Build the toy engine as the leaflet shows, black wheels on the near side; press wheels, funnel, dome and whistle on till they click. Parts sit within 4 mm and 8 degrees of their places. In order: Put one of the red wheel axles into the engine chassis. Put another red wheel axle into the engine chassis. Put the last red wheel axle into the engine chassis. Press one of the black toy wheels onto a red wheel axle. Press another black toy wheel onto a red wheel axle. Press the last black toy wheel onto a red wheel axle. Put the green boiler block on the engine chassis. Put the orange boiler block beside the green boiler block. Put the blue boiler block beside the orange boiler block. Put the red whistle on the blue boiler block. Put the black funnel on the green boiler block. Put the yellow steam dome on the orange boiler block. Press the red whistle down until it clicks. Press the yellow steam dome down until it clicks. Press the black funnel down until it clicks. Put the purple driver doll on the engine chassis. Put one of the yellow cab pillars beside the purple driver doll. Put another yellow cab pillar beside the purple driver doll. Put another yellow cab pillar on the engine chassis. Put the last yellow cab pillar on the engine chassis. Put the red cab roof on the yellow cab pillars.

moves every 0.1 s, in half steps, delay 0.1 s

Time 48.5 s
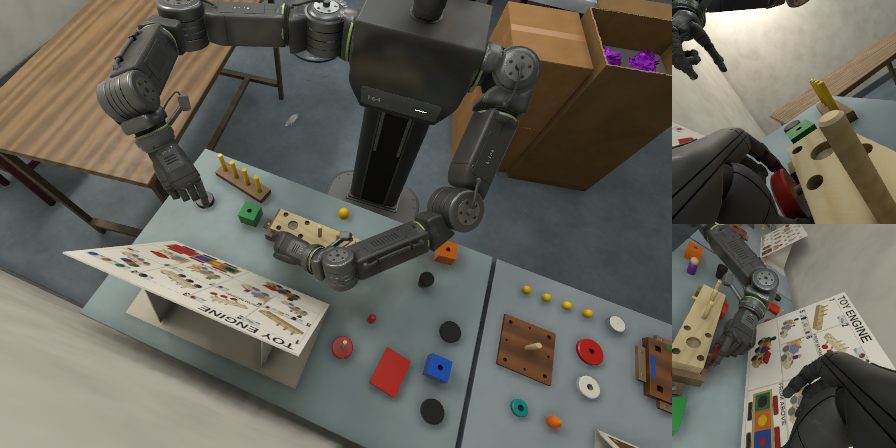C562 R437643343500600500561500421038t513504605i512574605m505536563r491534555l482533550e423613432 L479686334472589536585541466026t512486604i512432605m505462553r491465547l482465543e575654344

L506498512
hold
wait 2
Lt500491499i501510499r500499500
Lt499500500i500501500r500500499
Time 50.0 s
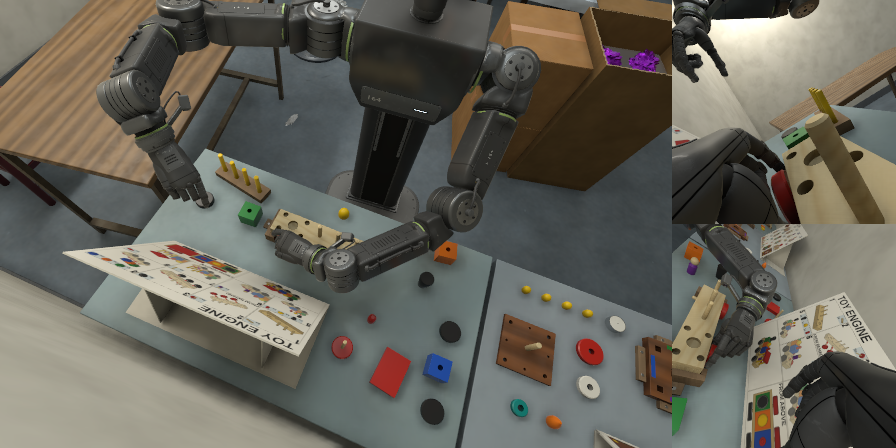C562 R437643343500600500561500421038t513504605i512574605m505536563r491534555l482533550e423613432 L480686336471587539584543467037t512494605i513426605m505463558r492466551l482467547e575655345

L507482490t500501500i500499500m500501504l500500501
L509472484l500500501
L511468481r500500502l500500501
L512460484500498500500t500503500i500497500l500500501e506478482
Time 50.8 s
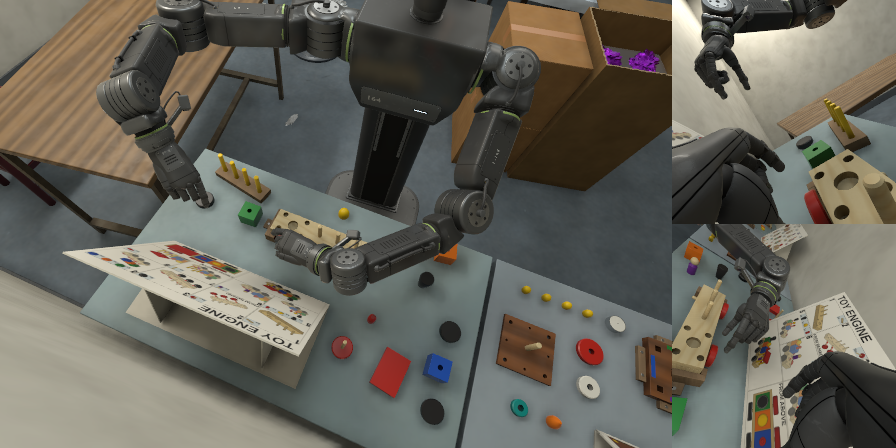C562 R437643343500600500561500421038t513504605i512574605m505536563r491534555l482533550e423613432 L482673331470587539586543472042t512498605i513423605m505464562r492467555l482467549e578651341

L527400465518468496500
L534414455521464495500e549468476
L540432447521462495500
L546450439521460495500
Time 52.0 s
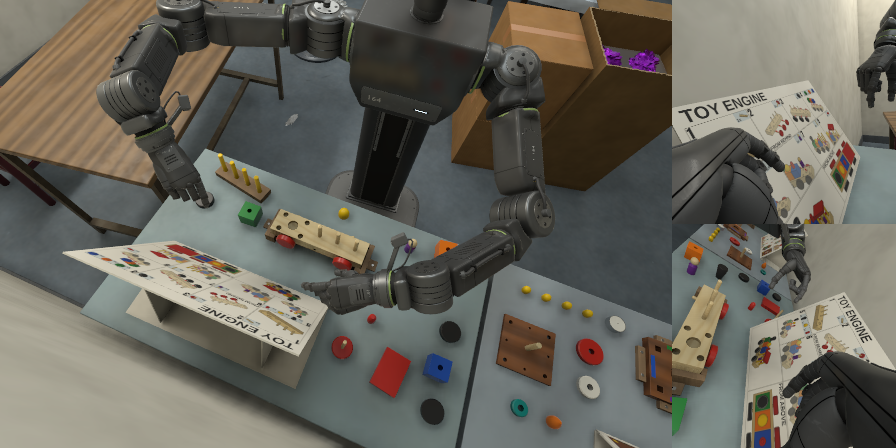C562 R437643343500600500561500421038t513504605i512574605m505536563r491534555l482533550e423613432 L503650298449575541582530548042t512498605i513423605m505464562r492467555l482467550e603641333

L551512431519460494500e528486498
L550520433521460495500e524492500
L548526436519460494500
L544542441519462494500
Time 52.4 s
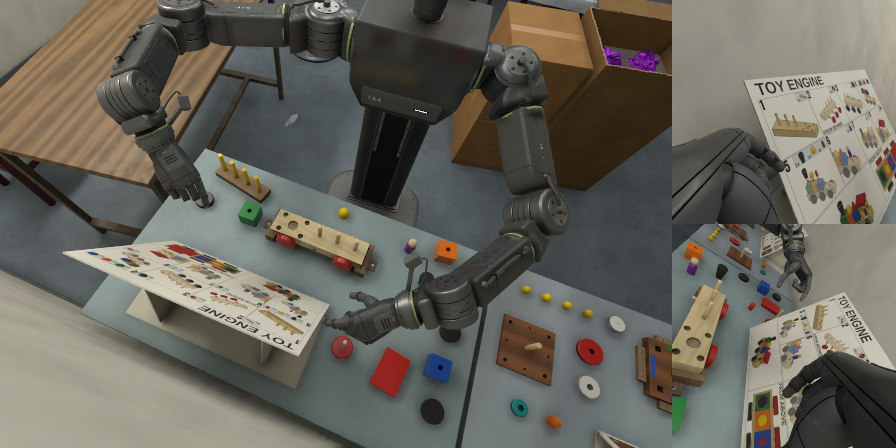C562 R437643343500600500561500421038t513504605i512574605m505536563r491534555l482533550e423613432 L512653284441572536566518573042t512498605i513423605m505464562r492467555l482467550e610638333

L542558444519460494500
L535576454518462496500
L527586465515466496500
L519590477513472495500
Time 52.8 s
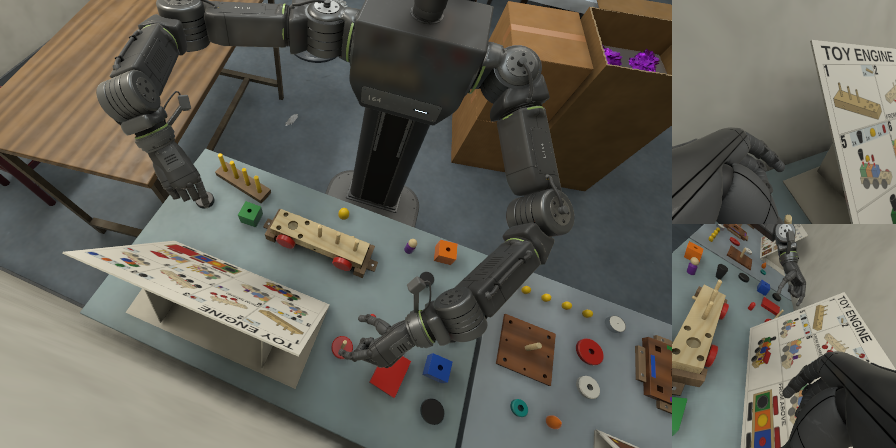C562 R437643343500600500561500421038t513504605i512574605m505536563r491534555l482533550e423613432 L518665275436570530548507587042t512498605i513423605m505464562r492467555l482467550e612641334

L510584485512478496500
L503570492508484499500
L498554499504490498500
L499538502501494498500
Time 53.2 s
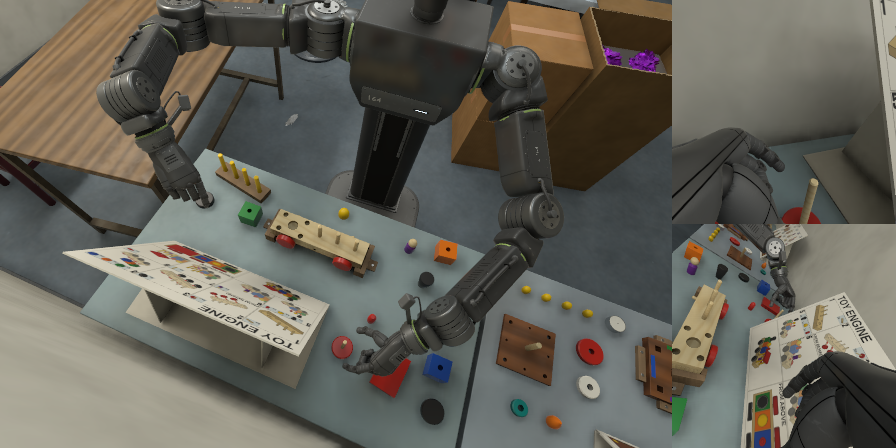C562 R437643343500600500561500421038t513504605i512574605m505536563r491534555l482533550e423613432 L519679272434569527538500592042t512498605i513423605m505464562r492467555l482467550e610646336

L499518502
hold
hold
hold
L498510506
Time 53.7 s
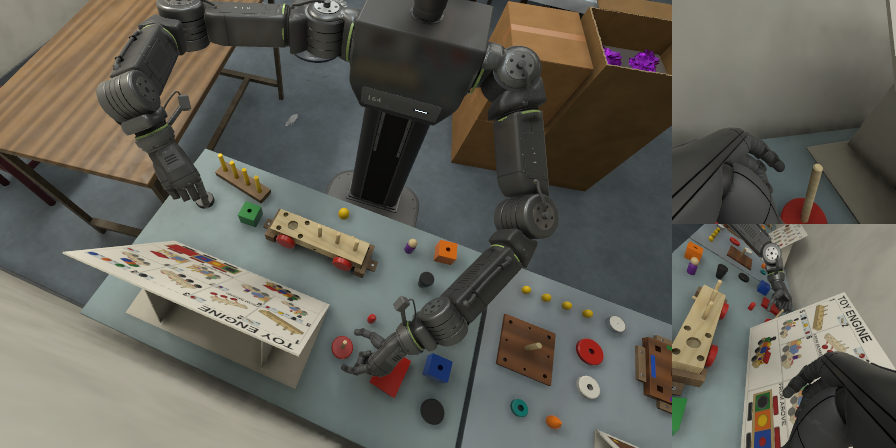C562 R437643343500600500561500421038t513504605i512574605m505536563r491534555l482533550e423613432 L519682272433570527537500593042t512498605i513423605m505464562r492467555l482467550e609647336

L494520508
L491528509e486506500
L491530509e486508502
L491528509
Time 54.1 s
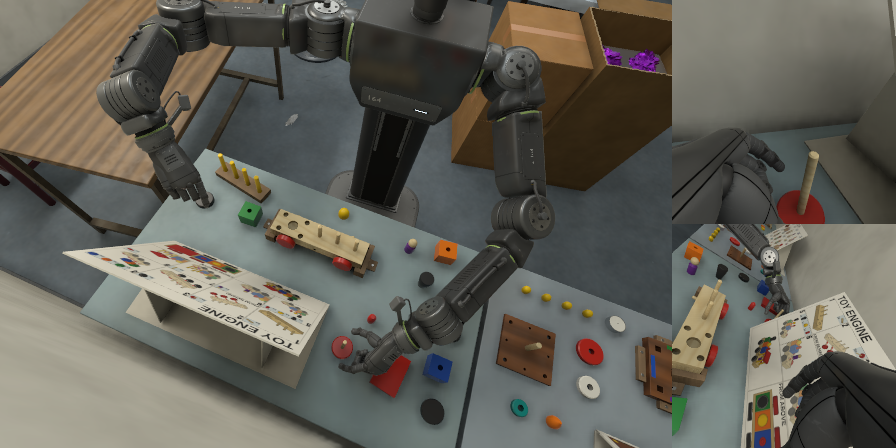C562 R437643343500600500561500421038t513504605i512574605m505536563r491534555l482533550e423613432 L517685273433570527537500593042t512498605i513423605m505464562r492467555l482467550e608648337

L493530510
L494526508
L494524508
hold
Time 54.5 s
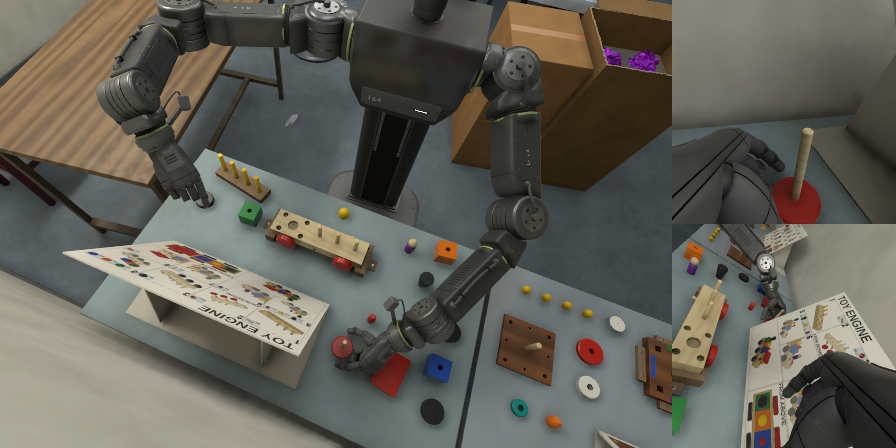C562 R437643343500600500561500421038t513504605i512574605m505536563r491534555l482533550e423613432 L515691274433570527537500593042t512498605i513423605m505464562r492467555l482467550e606650337

hold
hold
Lt500496500i500505500
hold
Li500505500
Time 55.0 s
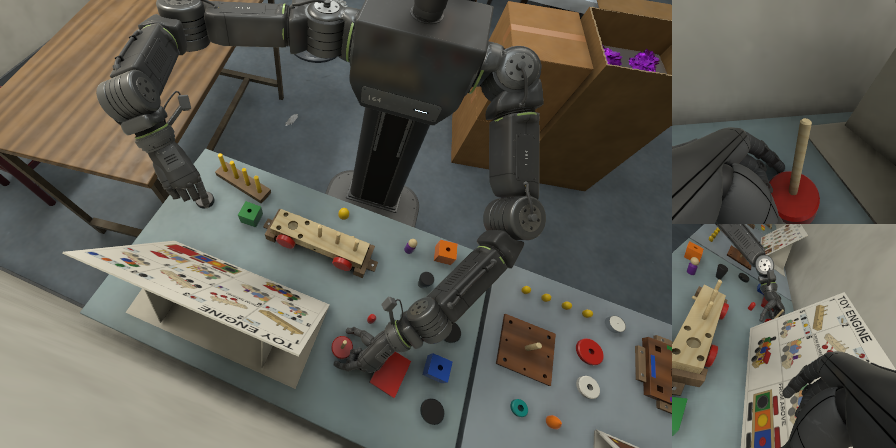C562 R437643343500600500561500421038t513504605i512574605m505536563r491534555l482533550e423613432 L515692275434570527537500593039t513496605i513426605m505464562r492467555l482467550e605651338

Lt499496500i500505500
Li500505500
Lt499496500i500505500
Lt499496500i499505500
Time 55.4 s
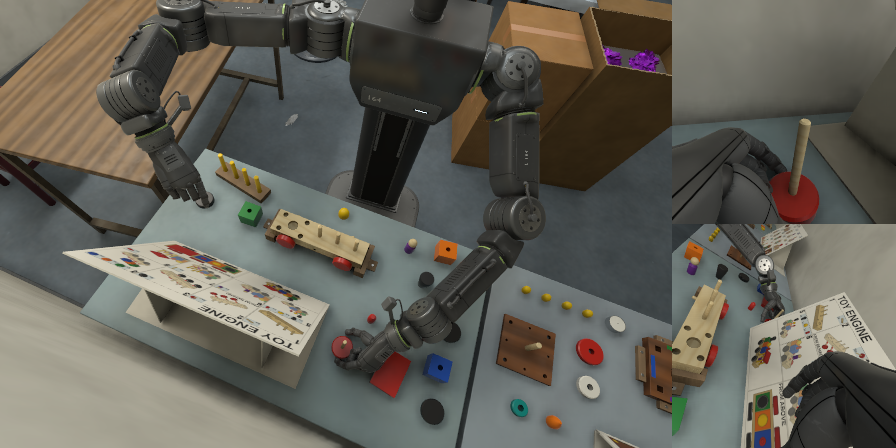C562 R437643343500600500561500421038t513504605i512574605m505536563r491534555l482533550e423613432 L515692275434570527537500593033t513493605i513431605m505464562r492467555l482467550e605651338

L502500501t499496500i499505500
Lt499496500i499505500
Lt499500500i500501500
Lt500493499i501507499m500500499l500500499
Lt500486499i501514498m500500497r500500498l500500498
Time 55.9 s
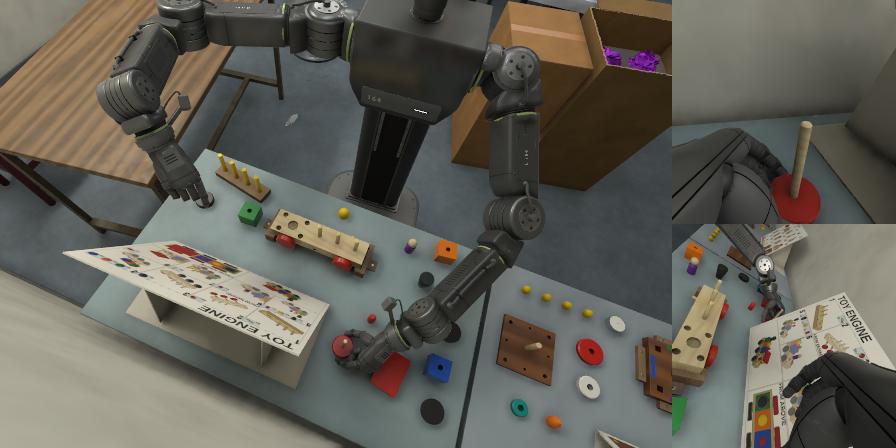C562 R437643343500600500561500421038t513504605i512574605m505536563r491534555l482533550e423613432 L515692275433570526537500593030t513492605i513434605m505464562r492467555l482467550e605651338

Lt501481497i502518496
Lt500482498m500500497r500500497l501500498
L502496504t500480497i502519496m500500497l501500498
L500490503r500500498
L500474503498502499500m500500497r500500498l500500498
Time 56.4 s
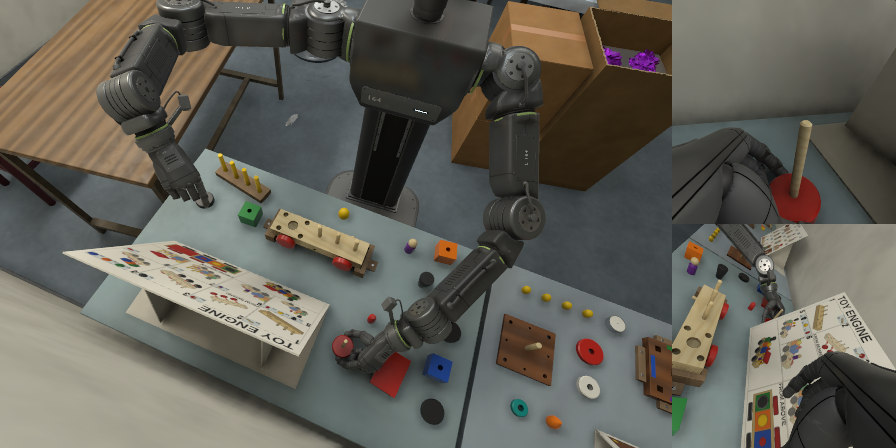C562 R437643343500600500561500421038t513504605i512574605m505536563r491534555l482533550e423613432 L515692275434570527537500593027t514490605i513435605m505464558r492467552l483467547e605651338

L500454503495504497500
L498428506491508496500t502481497m500500497r500500498l500500498
L495406511484514491500
L492390514478520489500
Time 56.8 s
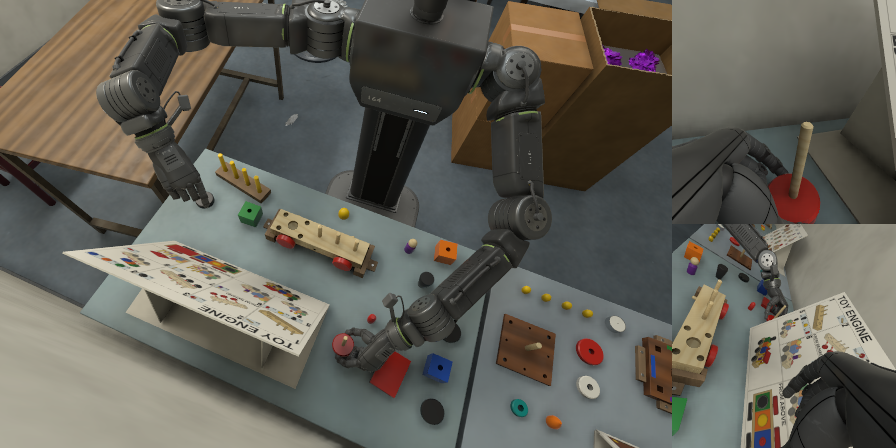C562 R437643343500600500561500421038t513504605i512574605m505536563r491534555l482533550e423613432 L515685275435572526539502592027t512490604i513435605m505464555r492467550l482467545e607648336

L490380517473524486500m500499499r500499498l500499498e511436478
L488386521470528484500
L484402526468528482500
L483424527468528482500
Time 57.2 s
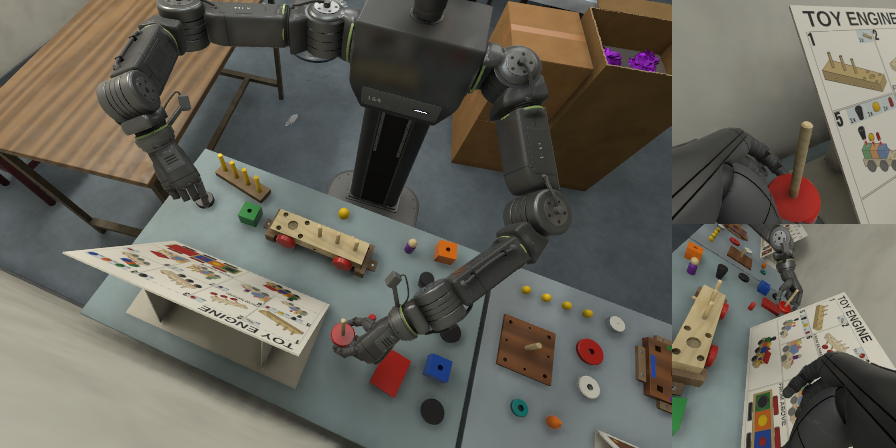C562 R437643343500600500561500421038t513504605i512574605m505536563r491534555l482533550e423613432 L513663278447582522554513583028t513490604i513435605m505463553r492466548l482466543e609635332

L481440531467530484500t502481497m500499499r499499500l500499500
L480454532467530484500
L478464534467530484500
L477472535468528482500r500499499
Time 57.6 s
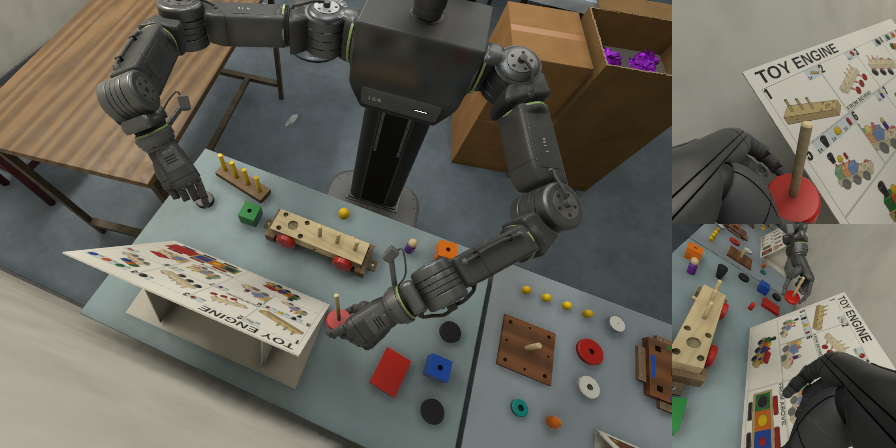C562 R437643343500600500561500421038t513504605i512574605m505536563r491534555l482533550e423613432 L509654283459590512570522568028t513490604i513435605m505462552r491465548l482465543e608629331

L477478535468528482500
L476484537468528482500
L476486537468528482500
L478492538468528482500
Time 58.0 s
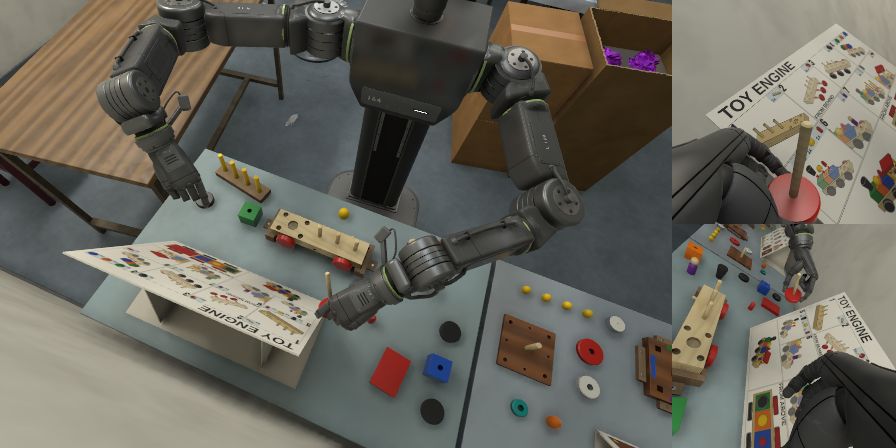C562 R437643343500600500561500421038t513504605i512574605m505536563r491534555l482533550e423613432 L505650289470595500583526550028t513490604i513435605m505462552r491465547l482465543e605626330

L478496538468528482500e482480497
L478498538467528484500
L478500538468530482500
L479502537468530482500
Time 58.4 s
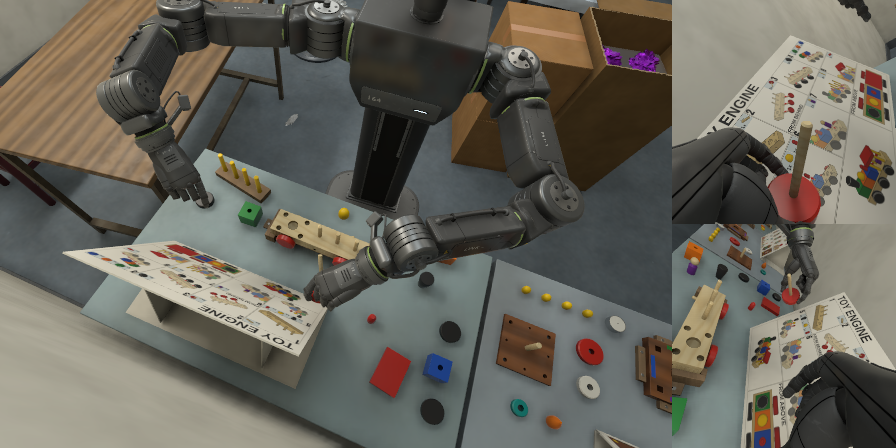C562 R437643343500600500561500421038t513504605i512574605m505536563r491534555l482533550e423613432 L501650295479597484592525529028t513490604i513435605m505462552r491465547l482465543e602622329

L478506538468528482500
L479508537467528484500
L479512537467528484500
L479516537468528482500
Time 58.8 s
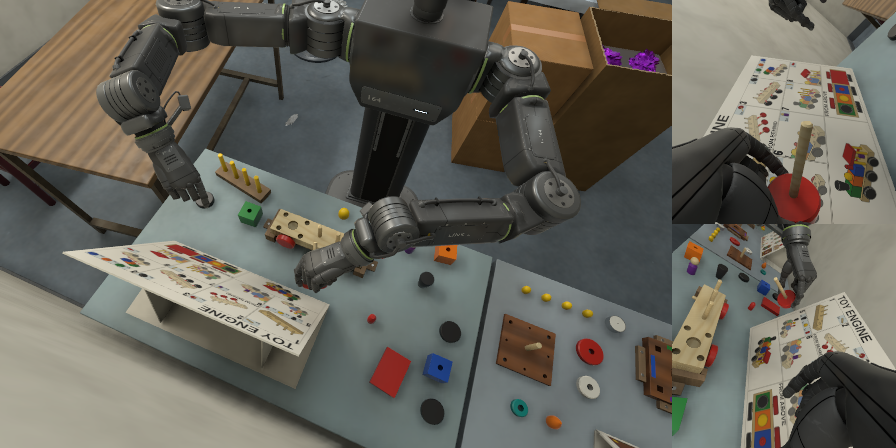C562 R437643343500600500561500421038t513504605i512574605m505536563r491534555l482533550e423613432 L497651300485594470598519511028t513490604i513435605m505462552r491465547l482465543e599621329

L482522536468528482500
L483530534468528482500
L484538533468528482500
L485552528468528482500t503481497r500499500
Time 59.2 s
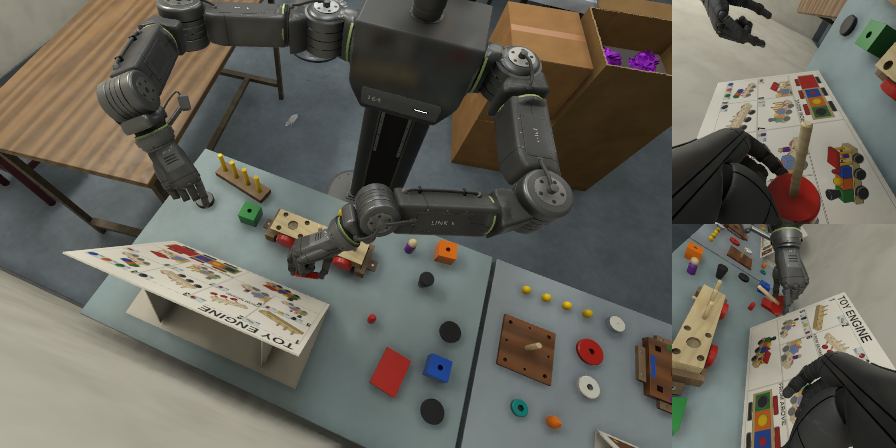C562 R437643343500600500561500421038t513504605i512574605m505536563r491534555l482533550e423613432 L493655306488587452599507488028t513490604i513435605m505462552r491465547l482465543e595621329

L486568527468528482500e480514503
L490584525470528484500
L492596521472526485500
L496594519476522488500
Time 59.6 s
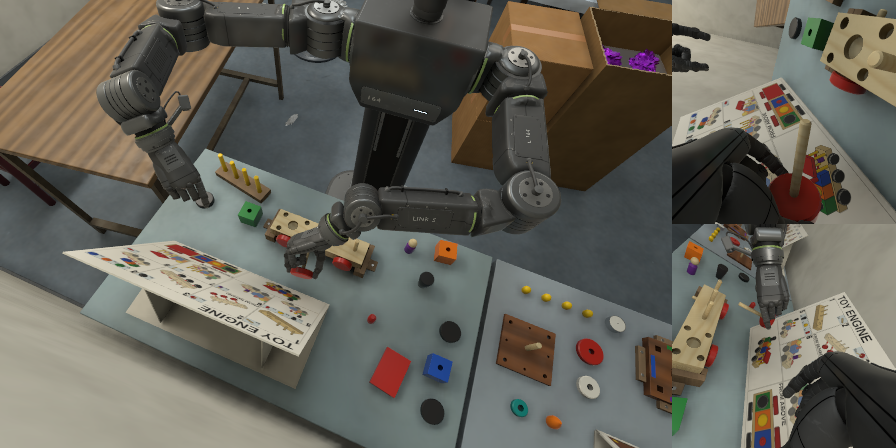C562 R437643343500600500561500421038t513504605i512574605m505536563r491534555l482533550e423613432 L490668310488577438595492471028t515490605i513435605m505462552r492464547l482465543e591625330

L500586514481516492500
L502570511489510495500
L501554508492504497500t500481497
L503536507497502498500
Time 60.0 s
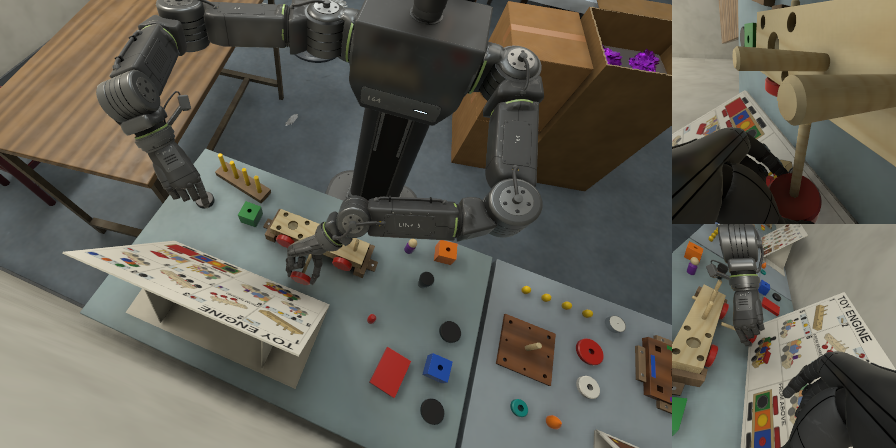C562 R437643343500600500561500421038t513504605i512574605m505536563r491534555l482533550e423613432 L489681312486571431592484464028t515490605i513435605m505462552r492464547l482465543e589631331

L502518504
hold
hold
hold
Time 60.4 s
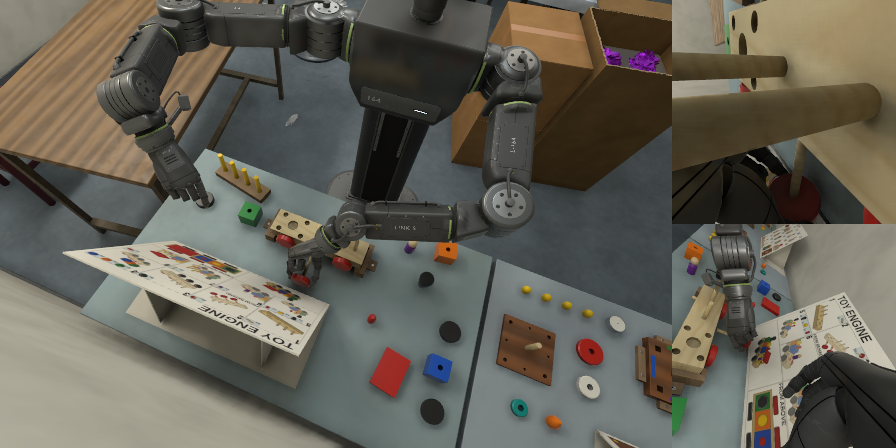C562 R437643343500600500561500421038t513504605i512574605m505536563r491534555l482533550e423613432 L489686312486570430591482463028t514490605i513435605m505462552r492464547l482465543e589634332

L503496502502502501500
L504496505503504500500
L504496508503504500500
L503498510
L504498508
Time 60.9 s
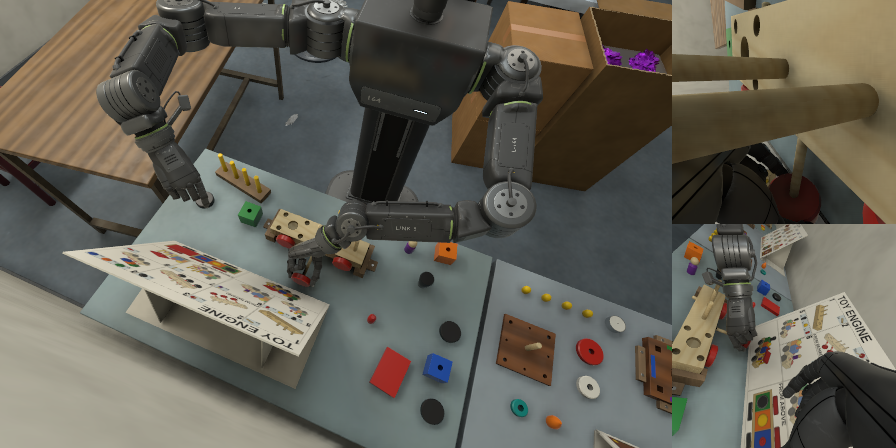C562 R437643343500600500561500421038t513504605i512574605m505536563r491534555l482533550e423613432 L489686313485571432591483462028t514490605i513435605m505462552r492464547l482465543e589633332

L506498509
L506498509
L506498512
L507498515
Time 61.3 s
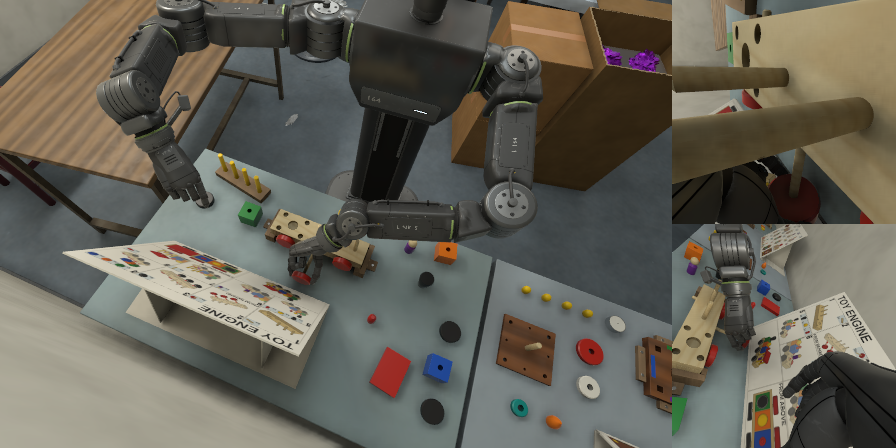C562 R437644342500600500561500421038t513504605i512574605m505536563r491534555l482533550e423613432 L490686314484571432591483461028t513490604i513435605m505462552r492464547l482465543e590633332

L507498517
hold
Lt501481497i502518496
Lt500489498i501509498
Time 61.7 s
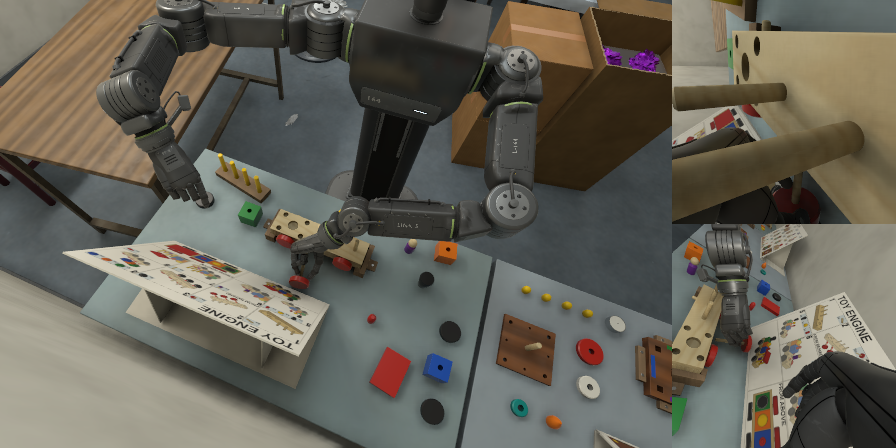C562 R437643343500600500561500421038t513504605i512574605m505536563r491534555l482533550e423613432 L491686316484571432591483461007t514476603i515450602m505462552r492464547l482465543e590634332

Lt498508503i498490504m500501502r500501502l500501501
Lt499505503i498493504m500502510r500502508l501503507
Lt498503502i498494503r500502508
Lt499496501i499502501
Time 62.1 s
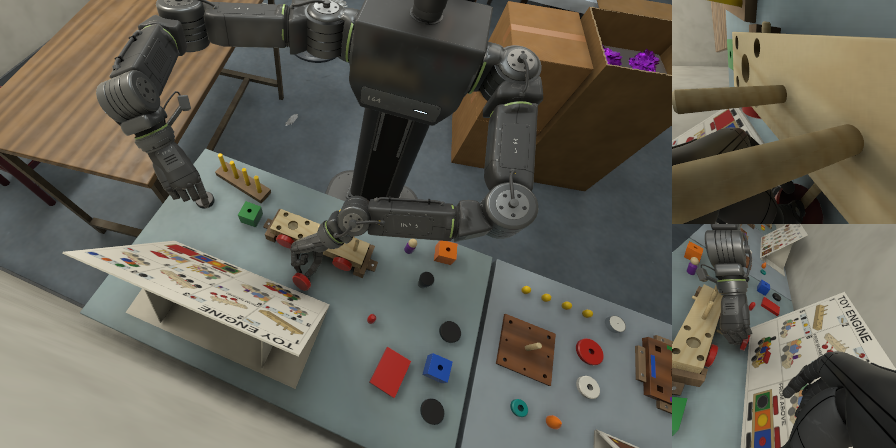C562 R437644343500600500561500421038t513504605i512574605m505536563r491534555l482533550e423613432 L491686316484572432591483461006t513474604i514448605m505463555r492465550l482466545e590634332

Lt500494500i500504500l500500502
L501498498t500495500i500504500
L499498492t500494500i501505500
L496498485t500495500i501505500
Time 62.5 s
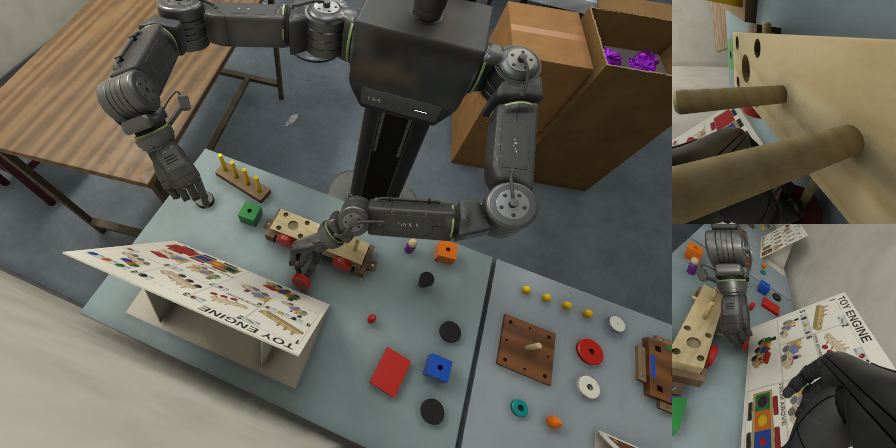C562 R437643343500600500561500421038t513504605i512574605m505536563r491534555l482533550e423613432 L491686316484572432591483461000t513470605i513451605m505464562r492466555l482468550e590634332

L496498482t500495500i501505500
L496500485t500496499i500504499
Lt501489496i501511496m500500498r500500498l500499498
Lt502482493i503518492m500500497l501500498
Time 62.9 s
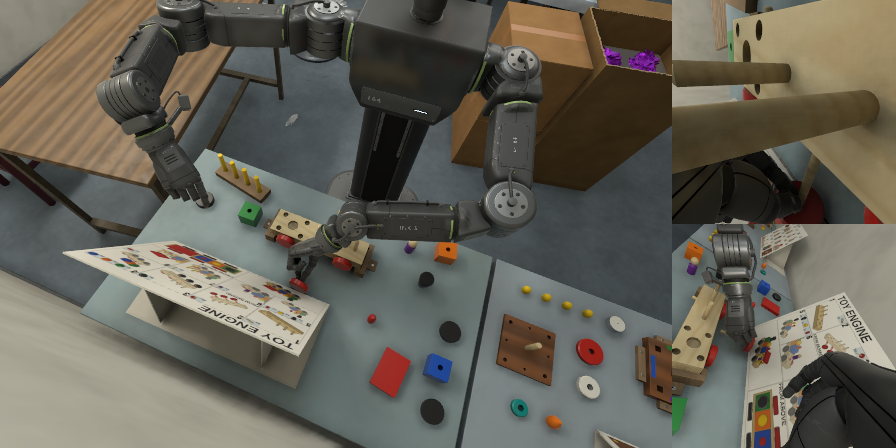C562 R437643343500600500561500421038t513504605i512574605m505536563r491534555l482533550e423613432 L489686313484572432591483461000t512465605i514456606m505464562r492466555l482468550e589633332

Lt502489496i502510496r500500497l501500498
Lt501493498i501507498m500500497l500500498
Lr500500498
L503498502i501508497r500499498
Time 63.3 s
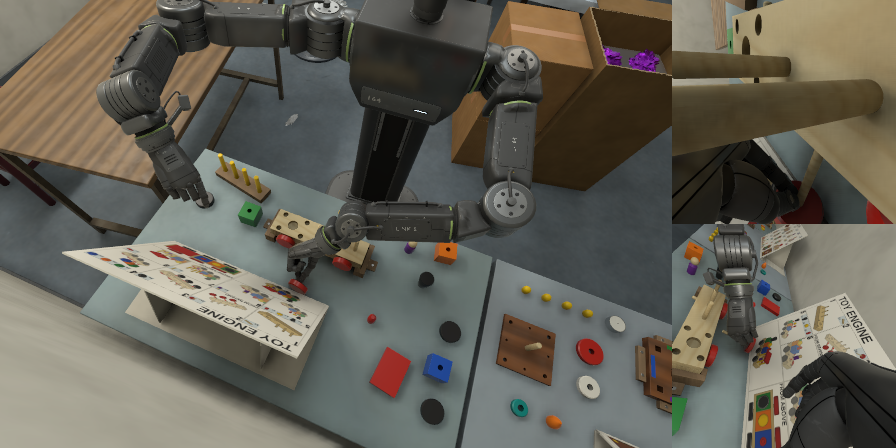C562 R437643343500600500561500421038t513504605i512574605m505536563r491534555l482533550e423613432 L489686313484572432591483461000t511464604i514456606m505464559r492466553l483467548e589633332

L505494503t502491498i502509497r500499499l500499499
L504490505t502492497i501508497
L504484505t502491497i501509497
L504476505t502493497i501508497
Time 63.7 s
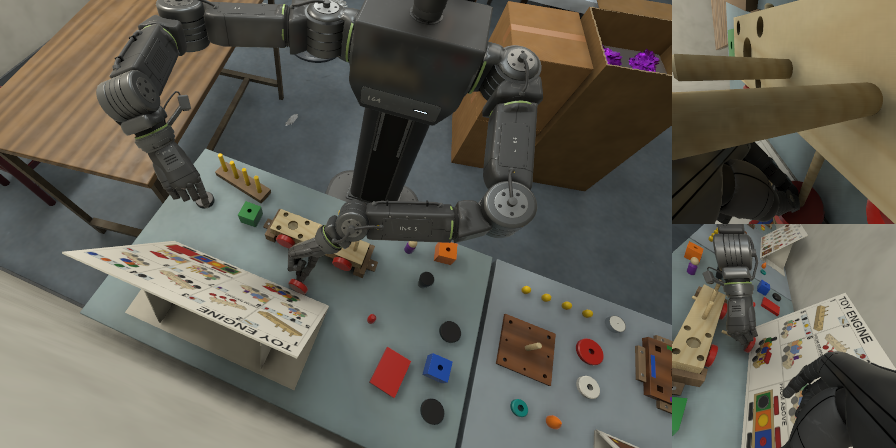C562 R437643343500600500561500421038t513504605i512574605m505536563r491534555l482533550e423613432 L489685313484572432591483461000t511464605i514456606m505464558r492465551l482466546e589633332

L504470505t502490496i502510496
L512464504503498500500
L527458500507496500500t502497500i500499500m500500501r500500501l500501501
L548452495513494499500t502497500m500500502r500501502l500501502
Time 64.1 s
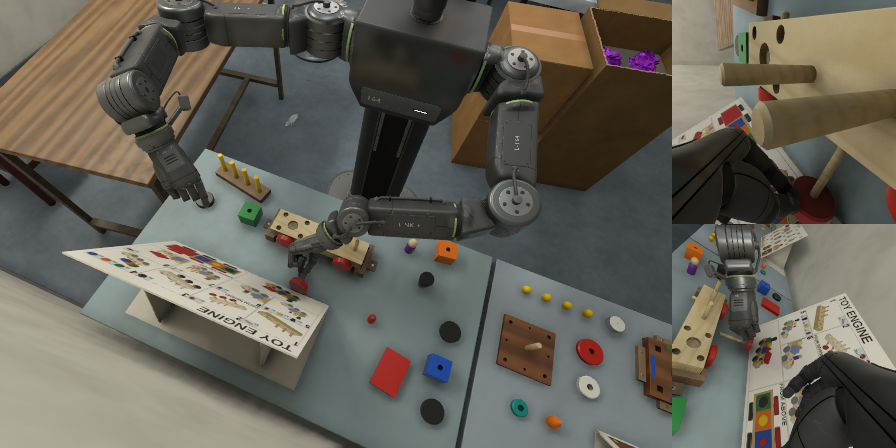C562 R437643343500600500561500421038t513504605i512574605m505536563r491534555l482533550e423613432 L490680314485572433591483462000t510466605i515460605m505464558r492465551l482466546e591629331

L570446488519490501500m500500503r500501503l501501503
L588444486526486501500m500500503
L602442484530484499500r500500502
L610442483533482499500m500500502l500500501e597460505
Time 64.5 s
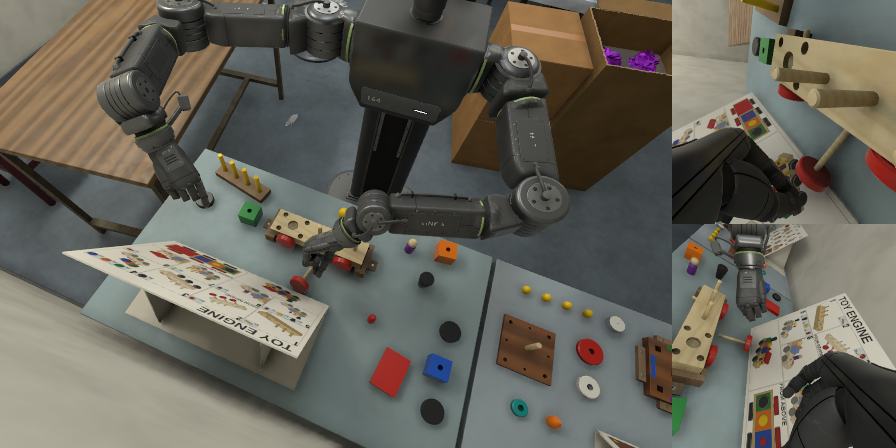C562 R437643343500600500561500421038t513504605i512574605m505536563r491534555l482533550e423613432 L501672312488578439593487465000t511467606i515458605m505464561r492466554l482467549e601624330

L615442483534482500500r500500501e595458511
L616442482534482500500
L616444482534482500500
L616446482534482500500
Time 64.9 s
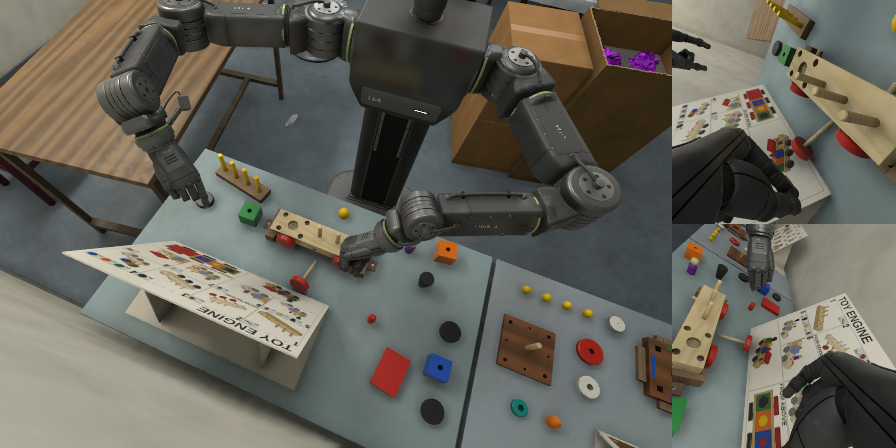C562 R437643343500600500561500421038t513504605i512574605m505536563r491534555l482533550e423613432 L523661309494590457596494474000t511467606i515458605m505464562r492466555l482467550e623616332

L618448483536482498500t502497499
L616450482536482498500
L613452482534482500500
L606456482532482500500t501497499
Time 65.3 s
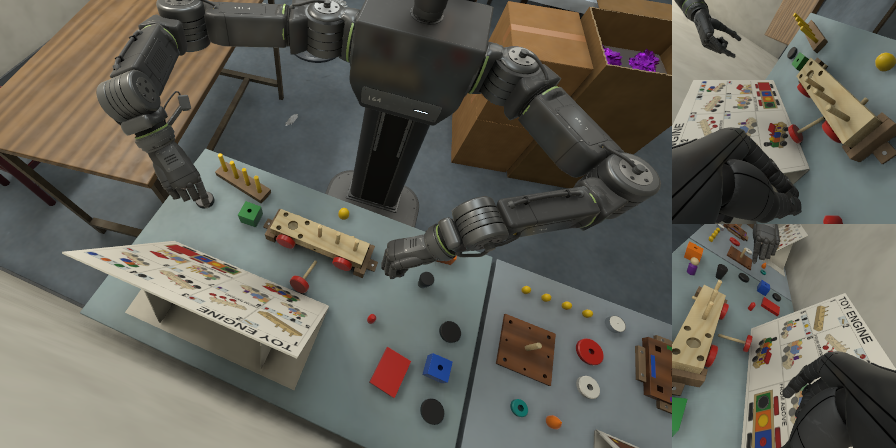C562 R437643343500600500561500421038t513504605i512574605m505536563r491534555l482533550e423613432 L544652306498597477599498484000t511467605i515458605m505464562r492466555l482467550e637615338

Re501502496 L596460485530484499500e546488528
L585464487526488499500i500499500e537490524
L577468488523488499500e529492521
L561476490517492500500e520496514
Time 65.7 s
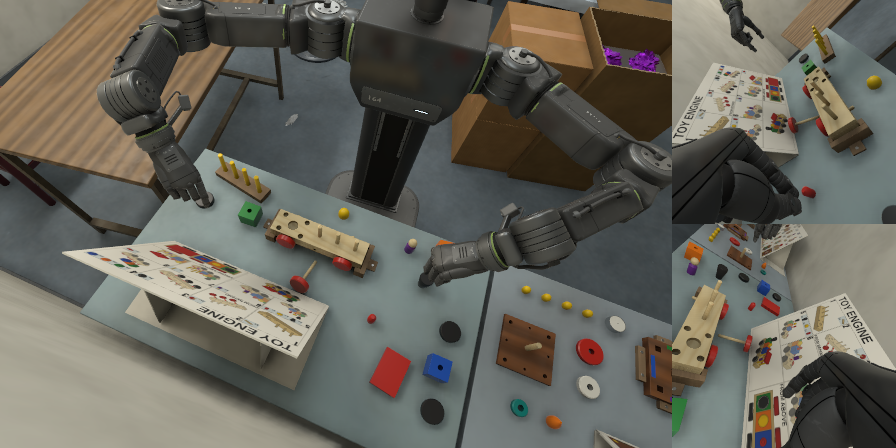C562 R437643343500600500561500421038t513504605i512574605m505536563r491534555l482533550e423613432 L560645304499600494600500493000t511467605i515458605m505464562r492466555l482467550e645613343

L536486494510494500500e508498506
Le500498500
hold
hold
